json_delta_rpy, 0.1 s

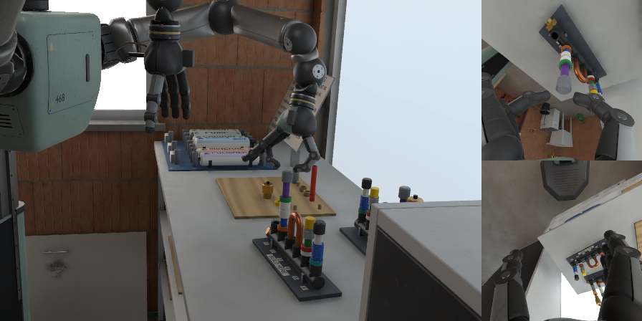R 361 -66 360, 0 0 -100, 0 100 0, 126, tips 0 -75 145, 23 74 147, 0 74 147, -23 74 147. L 582 152 214, -14 -32 -94, 96 -29 -4, 32, tips 0 26 129, 23 -103 129, 0 -24 131, -23 -97 134. Base. Camera 711 -1074 573, -18 95 -27, 98 20 4

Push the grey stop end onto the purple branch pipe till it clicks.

{}
